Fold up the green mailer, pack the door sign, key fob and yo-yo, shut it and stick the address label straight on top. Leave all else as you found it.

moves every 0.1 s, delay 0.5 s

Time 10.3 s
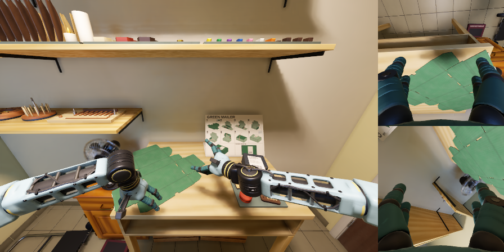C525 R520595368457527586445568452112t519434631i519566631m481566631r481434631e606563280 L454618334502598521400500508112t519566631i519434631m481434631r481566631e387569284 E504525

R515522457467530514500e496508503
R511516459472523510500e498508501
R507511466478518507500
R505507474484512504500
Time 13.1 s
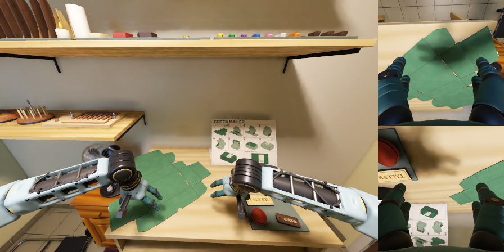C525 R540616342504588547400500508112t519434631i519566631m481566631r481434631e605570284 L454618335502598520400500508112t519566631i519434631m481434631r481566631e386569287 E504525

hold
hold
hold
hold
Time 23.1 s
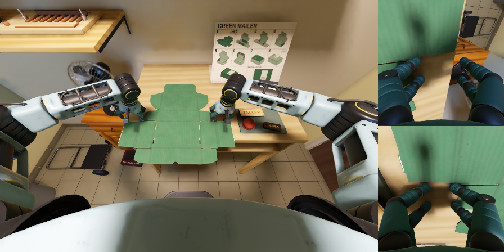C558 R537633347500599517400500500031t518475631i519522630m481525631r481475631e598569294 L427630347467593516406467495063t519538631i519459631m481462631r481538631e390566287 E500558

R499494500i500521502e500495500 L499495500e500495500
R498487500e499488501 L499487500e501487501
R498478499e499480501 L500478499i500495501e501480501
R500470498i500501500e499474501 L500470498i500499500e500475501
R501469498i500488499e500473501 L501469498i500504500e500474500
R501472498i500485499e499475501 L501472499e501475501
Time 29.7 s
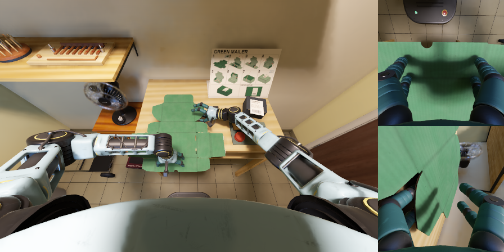C558 R510657372415537536464407512060t518462631i519538631m481538631r481462631e576603285 L475665301500600505400500500110t519563631i519437631m481437631r481563631e402590285 E500558

L503511529516500500500
L501517514509500500500
R500498498501500500500 L501519505
R500494497505497500500t499501501 L500516501
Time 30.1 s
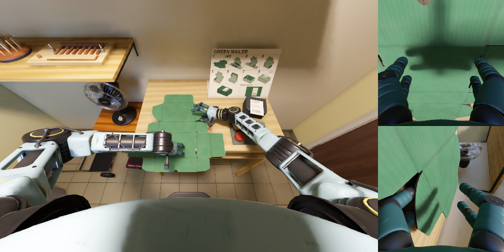C558 R510657372415537536464407512060t519462631i519538631m481538631r481462631e576603285 L476659318500594534400500500110t519563631i519437631m481437631r481563631e403587287 E500558

R500489495509494500500 L500513499
R499482492514490500500
R499478490517486501500
R500474487521481503500 Lt501498501
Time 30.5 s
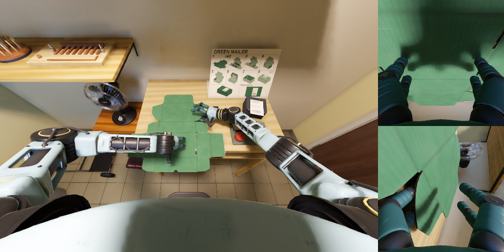C558 R510657371415537536464407511060t519462631i519538631m481538631r481462631e576603285 L476664326500589546400500500110t519563631i519437631m481437631r481563631e405590287 E500558

R499473483522477503500t500504499 L499509499
R499474480523476501500 Lt502497501i500499500
R499475478523476499500
R499477475524477497500t500505499
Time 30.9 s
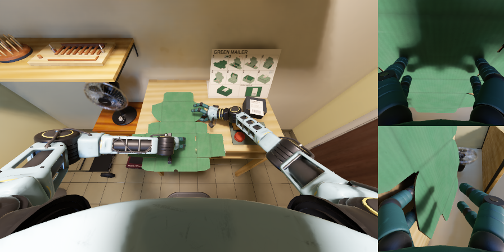C558 R510653370411533533464407496062t518460632i519538631m481538631r481462631e577603285 L476665327500588547400501500111t518565631i519437631m481437631r481563631e405591288 E500558

R499478473525478496500e518494498 Lt502496501
R499481469527481496500
R500483465529483496500t501505500 Lt503496502
R500485460528485496500t501505500 Lt503496502
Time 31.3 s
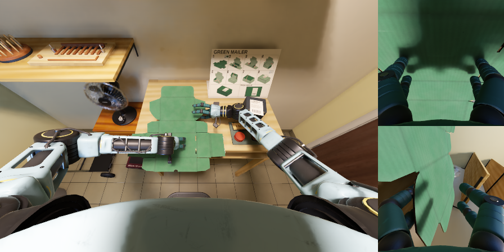C558 R509644364405525516471412463062t518460631i519538631m481538631r481462631e578602286 L477665327500588547400501500111t518565630i519437631m481437631r481563631e405591288 E500558

R500486456527487495500t501506500 Lt503495502
R499491453525490494500
R499495451522493495500t500505500e532497468
R499500454516495497500e527496471 Lt502495502
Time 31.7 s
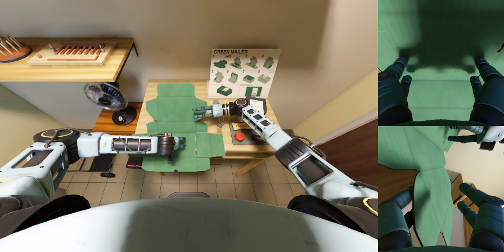C558 R509638354404527503478429433061t518461631i519538631m481538631r481462631e585601283 L476665327500589546400501500111t518564630i519437631m481437631r481563631e405590288 E500558

R499502464 Lt502495502
R500500492499499499500t499503500
R501497522490502498500t499502500 Lt502494502
R503498545484505496500
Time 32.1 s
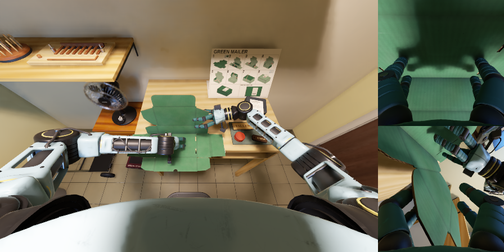C558 R509635339406533500484454413059t519463631i519538631m481538631r481462631e596601273 L476665327500588547400500500111t519564631i519437631m481437631r481563631e406591288 E500558

R505503554481508493500t500501500 L499508499498500500500i500500501
R509511553480511491500t500499500 L500508500494500500500
R515518549481512489500 L500509501489500500500
R525524540483511488500 L500510503484500500500t502494501
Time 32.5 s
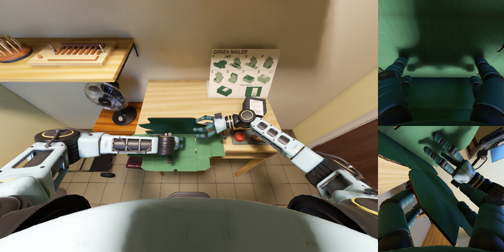C558 R509635334406535500484458411058t518465631i519538631m481538631r481462631e599600270 L476665327500588547400500500111t519564631i519437631m481437631r481563631e406591288 E500558

R534526531485510489500t500499500 L500511504480500500500
R539526517488508489500t501499500e498489512 L500512504476500500500i500502500
R539522506491507491500 L501512504474499500500
R528515500494504493500t500499500 L501512504477499499500t501495502i500503501
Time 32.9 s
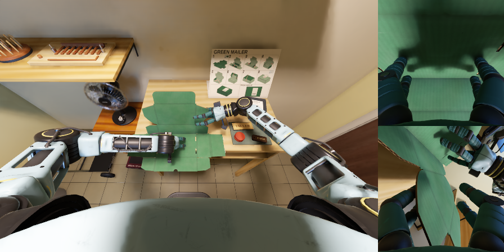C558 R512638351410543500472441424058t518464631i519538631m481538631r481462631e591598282 L476665327500591542400500500111t519563631i519436631m481437631r481563631e406590289 E500558

R516508498t500499500 L501511502482499499500i500504501
L501509501489499499500i500504502
Lt500494502
hold
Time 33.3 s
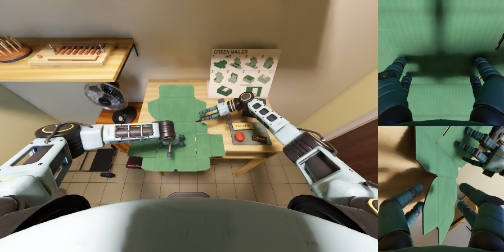C558 R523646358415553502458435437059t519463631i519538631m481538631r481462631e588595287 L476666328499599517400499501112t520563631i519435630m481437631r481563631e409588292 E500558

Lt499494502i500504501
hold
Lt499493502i500504501
Lr500499501
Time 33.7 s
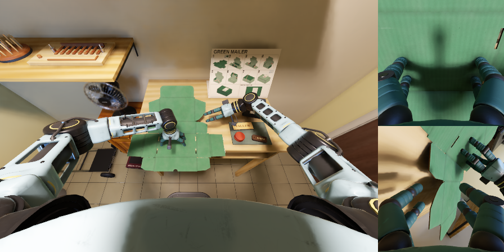C558 R527648358417556501455435439060t519462631i519538631m481538631r481462631e590594286 L476667329500600500400500501112t520564631i519436631m481437631r481563631e413588294 E500558

hold
R499501501
Lt499493503
hold
R499500501
Lt499493502i500504502
hold
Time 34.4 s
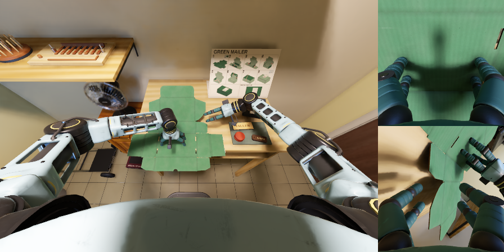C558 R527648358417556502455435439060t519462631i519538631m481538631r481462631e589594287 L476667329500600500400500501111t519563631i519437631m481437631r481564631e413588295 E500558

Lm500501501r500498501
R503512495499500499500t500505500i500495500m500495500r500505500
R509533485497501499500
R507542480496501498500t500505500 Lt499494502
R497533482496501499500t500504500i500495500m500495500r500505500 Li500505501
R483517488t500507499i500490498m500490498r500510498
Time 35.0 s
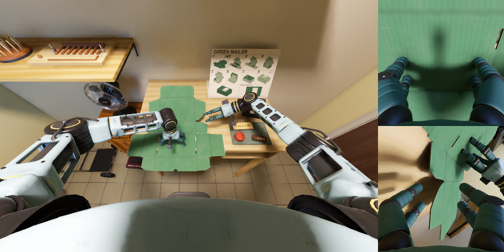C558 R527649359417556501455435439060t519462631i519538631m481538631r481462631e589594287 L476667329500600500400500501111t519563631i519436631m481437631r481563631e413588295 E500558

R472506493t500502500i500497500m500497500r500503500
R470497490t500507499i500489498m500489498r500511498
R476485481t500498501i500502501m500502501r500498501e518498489 Lm500501500
R481476473t500498500
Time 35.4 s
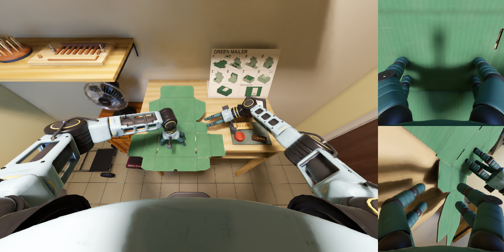C558 R529659354418557500454433442050t519467631i519533631m481533631r481466631e588598285 L476667329500600500400500501110t519563631i519437631m481437631r481563631e413588295 E500558

R480472468i500505501m500505501r500495501
R473474471t500498500r500497500
R464479478 Lr500497500
R459487486 L499508499
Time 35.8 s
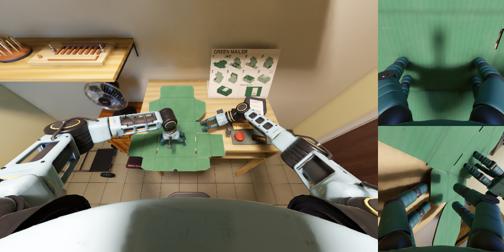C558 R520659350418557500453433442036t519473631i519525630m481525630r481475630e588599283 L477667329500600500400500501110t519563631i519437631m481437631r481564631e413588295 E500558

R457495494t500501500
R476493496r500504500 Lt499493501r500497501
R507484492
R532481480498502500500r500503500e535483480
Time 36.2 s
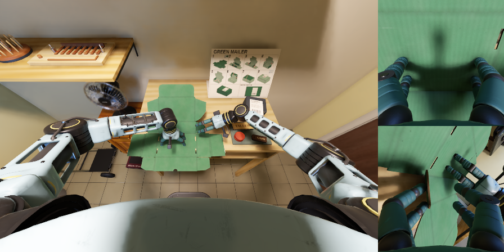C558 R512650341418558500453433443045t519469631i519530631m481530631r481467631e596597279 L476667329500600500400500500110t519563631i519437631m481437631r481564631e412588295 E500558

R541487466495507499500 Lt499494502
R535495450489515498500
R526501433483524498500r500500499 Li500505502r500497502
R516503423479531499500r500499500
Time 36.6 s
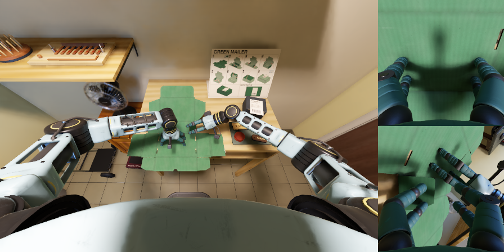C558 R504647339418557500453433443045t519469631i519530631m481530631r481469631e594598280 L477667329500600500400500500110t518563631i519437631m481436631r481563631e413588295 E500558

R506503420477535501500r500499500
R497502426479536504500 Lm500501501
R489503436483534507500e511500452 Lt500495502
R484504445487533508500
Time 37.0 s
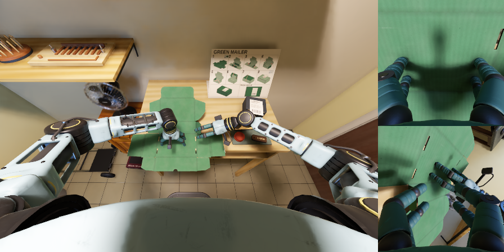C558 R516645325420560507444429457045t519469631i519530631m481530631r481470631e609590268 L476668329500600500400500500110t518563631i519437631m481437631r481563631e413588295 E500558

R482510452490534509500
R481516457493536509500
R482525463494536508500
R479535474496530504500 Lr500496501
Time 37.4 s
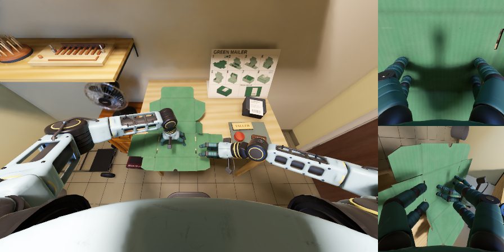C558 R517647301425562524436423499045t519469631i519530631m481530631r481469631e619583252 L476667329500600500400500500109t518562631i519437631m481437631r481563631e413588295 E500558

R473544486497523501500
R462547496498514500500 Lt500496502
R455540505499508500500 Lt501496502m500501500
R456527518
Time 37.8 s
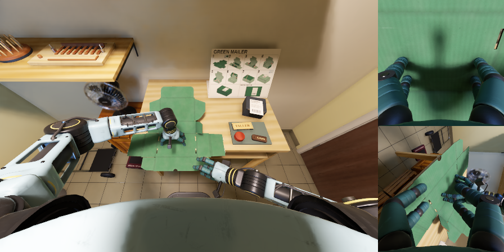C558 R510650286431557545451418528045t519469631i519530631m481530631r481469631e610595225 L476667329500600500400500501109t518562631i519437631m481437631r481563631e413588295 E500558

R464514524 Lt501496501
R478505520
hold
Lt501497501
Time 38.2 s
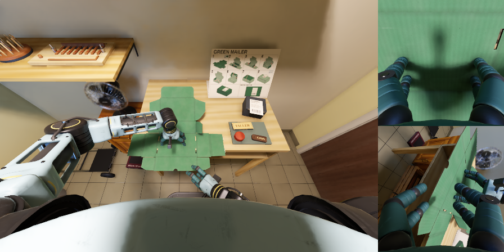C558 R500664284441557558459418540045t519469631i519530631m481530631r481469631e588606207 L476667330500600500400500500109t518562632i519437631m481437631r481563631e413588295 E500558

hold
hold
R502487502499496499500 Lr500496501
R504473503499491499500
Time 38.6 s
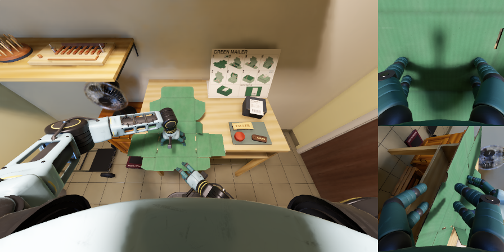C558 R492667290442557558459418540045t519469631i519530631m481530631r481469631e579613211 L477667329500600500400500501110t519562631i519437631m481437631r481563631e413588295 E500558

R504462507498479498500
R504460511497469496500
R504465520497462494500r500504500
R506472529497463493500r500506500
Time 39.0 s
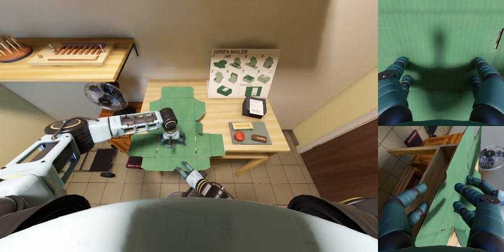C558 R491667290442557557459418540045t519469631i519530631m481530631r481469631e580613212 L477667330500600500400500501110t519563631i519437631m481437631r481563631e413588295 E500558

R505480537498473495500r500508500 Lt500498501
R503486541r500508499
R501495543r500507499 Lt500498500
R500502542 Lm500500501
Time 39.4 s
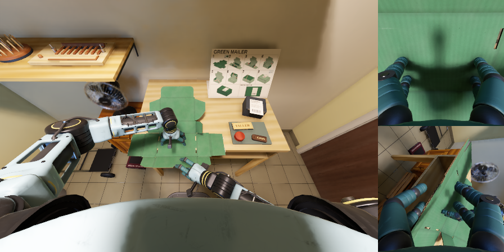C558 R492655292430561538447421529045t519469631i519530631m481530631r481464631e596611235 L476667330500600500400500500110t519563631i519437631m481437631r481563631e413588295 E500558

R500507535r500505499
R501507524
R506499501
R515493480501499500500r500501500
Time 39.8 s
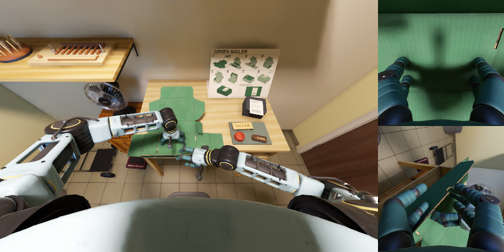C558 R493650303426565520438424517045t519469631i519530631m481530631r481469631e601605258 L476667330500600500400500500110t519563631i519437631m481437631r481563631e413588295 E500558

R527495464501493502500r500499501 Lm500501500
R537503459501486504500r500496501 Lr500497501
R540512465501480507500r500495501 Lt500499501
R537516475501479507500 Lm500501500
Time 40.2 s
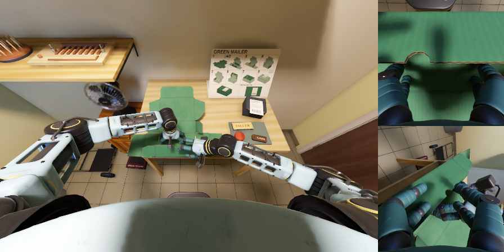C558 R494651311426564519438424517045t519469631i519530631m481530631r481474630e599605263 L477667330500600500400500500110t519562631i519437631m481437632r481563631e413588295 E500558

R526512487501485506500r500496500
Rr500498500
hold
R500501500
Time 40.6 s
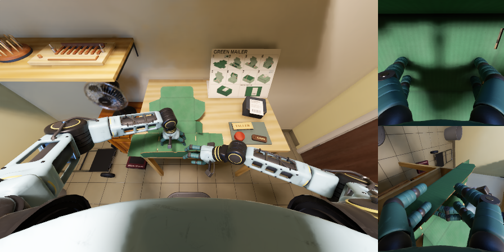C558 R503651299422562510439421508045t519469631i519530631m481530631r481473631e610595258 L476667330500600500400500500110t519563631i519437631m481437631r481563631e413588295 E500558

Lr500496502
Lt499498501
R510504502500499500500
R529510506500498500500 Li500504501
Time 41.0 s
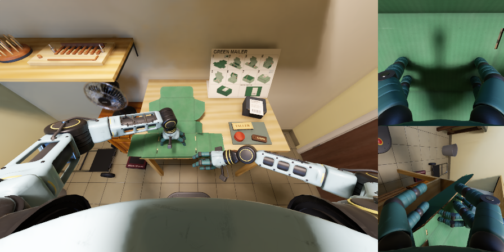C558 R510654295418557501443418500045t519469631i519530631m481530631r481470631e613591257 L476667329500600500400500500110t519563631i519437631m481437631r481563631e413588295 E500558

R536509515
R525500526 Lr500495501
R505490536
R488484540
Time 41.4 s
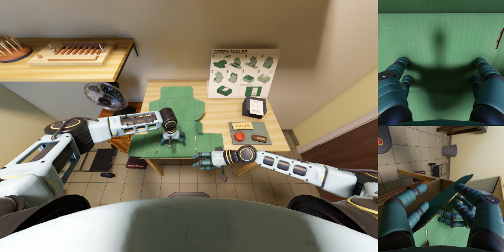C558 R511655295418557500443418500045t519469631i519530631m481530631r481470631e613591257 L476667329500600500400500500110t518563631i519437631m481437631r481564631e413588295 E500558

R477484538
R469485534 Lt500498501m500499500
R465488528
R463491521
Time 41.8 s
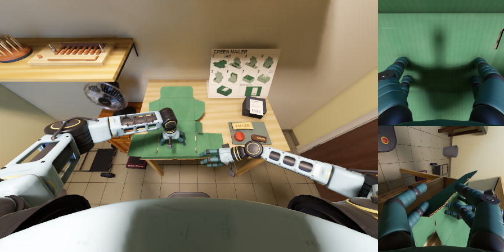C558 R519656302418557499443418499045t519469631i519530631m481530631r481469631e614590257 L476667330500600500400500500110t518563631i519437631m481437631r481563631e412588295 E500558

R466494513 Lt500498500r500495502
R472496508r500502500
R492495505r500501500
R521494503 Li500504502
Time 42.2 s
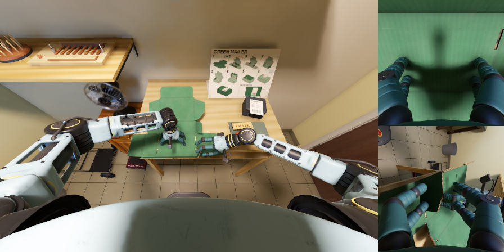C558 R511651314418557499443418499045t519469631i519530631m481530631r481468631e608594265 L476667329500600500400500500110t518563631i519437631m481437631r481563631e413588295 E500558

R549493501500500499500
R566493499500500498500 Li500504502m500501500
R572495496500500495500e533467476
R572497495500500492500e530464478
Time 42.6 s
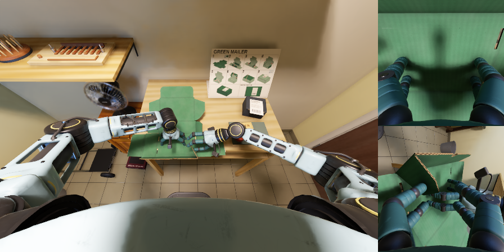C558 R502649317418557499443418499045t519469631i519530631m481530631r481470631e603597270 L476667329500600500400500500110t518563631i519437631m481437631r481563631e413588295 E500558

R570504490500500489500
R569513484500500488500
R560528479500499490500
R547543478500499493500
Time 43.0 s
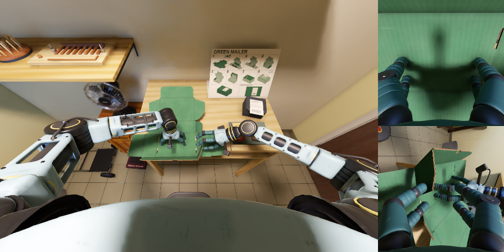C558 R520647317420559499441420499045t519469631i519530631m481530631r481470631e612590263 L476667329500600500400500500110t518563631i519437631m481437631r481563631e413588295 E500558

R527550483 Lt501499501
R508547490 Lm500500501
R492535495
R482520498 Lt500499501i500504501
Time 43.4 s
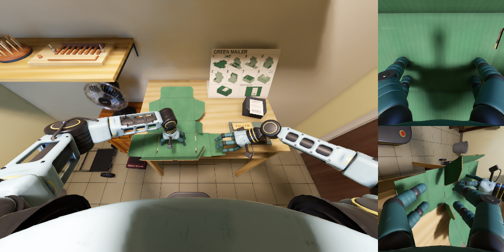C558 R543651313427568500432427499045t519469631i519530631m481530631r481470631e620579256 L476667329500600500400500500110t518563631i519437631m481437631r481563631e413588295 E500558

R476508499
R475502500
R478489502500500501500
R484469505500500504500
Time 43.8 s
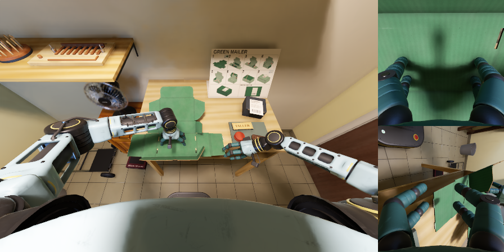C558 R549666309429570499430429498045t519469631i519530631m481530631r481470631e618584254 L476667329500600500400500500110t519563631i519437631m481437631r481563631e412588295 E500558

R487451509500500507500e509482501
R485441510499500510500e509480502
R478439512499500511500
R470442512500500512500 Lm500500499
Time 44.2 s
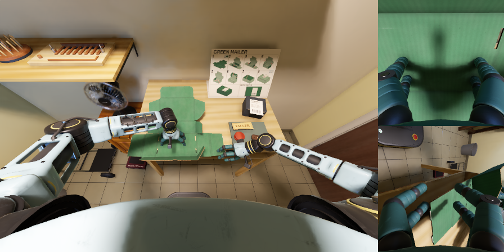C558 R542667309429570499430429498045t519469631i519530631m481530631r481470631e616587256 L476667329500600500400500500110t519563631i519437631m481437632r481563631e413588295 E500558

R461447512500500512500 Lt500498500
R453454512500500512500
R447464512500500512500 Li500503501
R443475512500500512500
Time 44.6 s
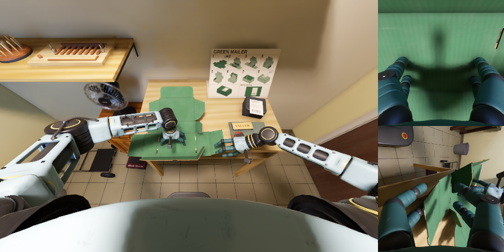C558 R537650312423564499436423499045t519469631i519530631m481530631r481468631e618581257 L476667330500600500400500500110t519563631i519437631m481437632r481563631e413588295 E500558

R443485511500500512500r500502500
R445493510500500511500e473527522
R449500507500500509500 Lm500500501
R454509504500500506500
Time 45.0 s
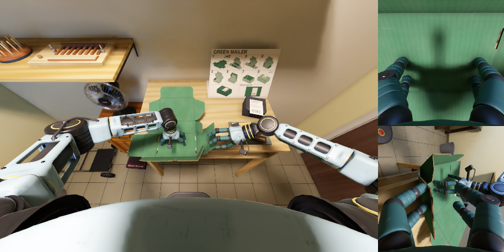C558 R523634316415553499447415499045t519469631i519530631m481530631r481469631e616583261 L476667329500600500400500500110t519563631i519437631m481437631r481563631e413588295 E500558

R459517502
R464523500500500502500
R478516499500500500500
R501498499500500497500
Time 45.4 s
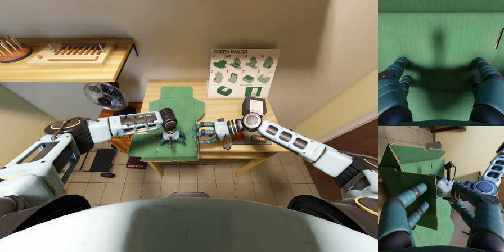C558 R505630319409542498458409499045t519469631i519530631m481530631r481469631e608592268 L476667329500600500400500500110t519563631i519437631m481437631r481563631e413588295 E500558

R526478499501501491500 Lm500501500
R547464499501501484500r500499500
R553459499500500476500t500499500
R549462501500499468500
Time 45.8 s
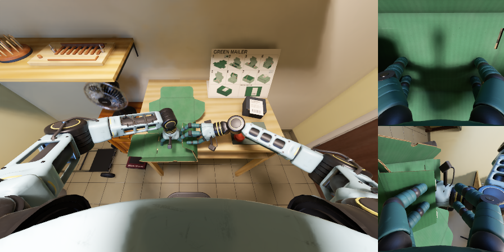C558 R494636320408539498461408499044t519470631i519530631m481530631r481471631e600599271 L476667329500600500400500500110t519563631i519437631m481437631r481563631e413588295 E500558

R535471503500500464500r500499500 L498505498
R520483506500500463500e494473530 L498500497r500494502
R505493507501501466500 L498493497
R494501508501501470500 L498487497
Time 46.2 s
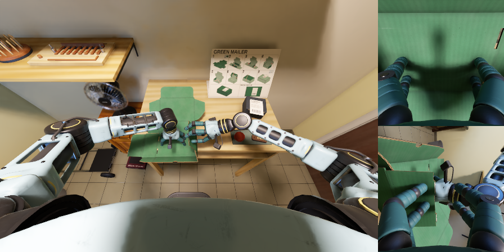C558 R505627320415553499447415499044t519470631i519530631m481530631r481470631e609588271 L476667329500600500400500500110t519563631i519437631m481437631r481563631e413588295 E500558

R491503505501501477500 L498485498t500500501r500496501
R493502502501500486500 L499488497t500501500i500499499r500502499
Li500498499r500504498
Li500497499r500505498
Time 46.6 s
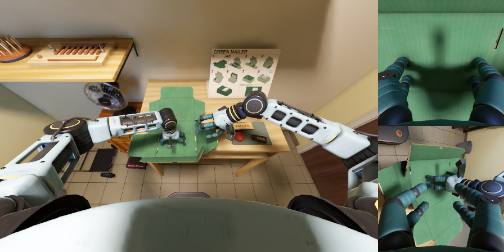C558 R514621320441581498419441498045t519469631i519530631m481530631r481470631e609578278 L476667329500600500400500500108t519562631i519438631m481437631r481561632e412587294 E500558

R500500499500500499500
L500500500
Lr500501500
Ri500501500m500501500
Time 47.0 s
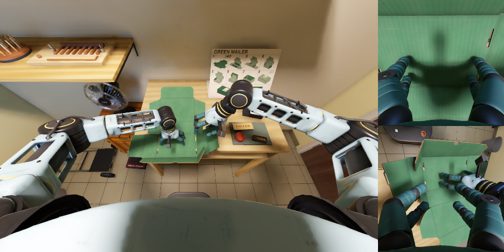C558 R513622322459591499409459498045t519469631i519530631m481530631r481469631e603578286 L476663328500600500400500500107t519562632i519439631m481437631r481560632e411586293 E500558

Rt500495501i500506501m500506501r500495501
Rt500484503i500517503m500517503r500483503
Rt500472501i500528501m500528501r500473501
Rt500472500i500531499m500530499r500472500
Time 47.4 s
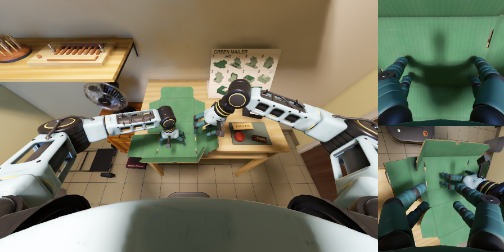C558 R513622322460591499409460498045t519469631i519530631m481530631r481469631e602578286 L476663328500600500400500500110t519563631i519437631m481437631r481563631e411586294 E500558

Rt500480497i500523497m500523497r500477497
Rt500489498
Rr500493498
hold
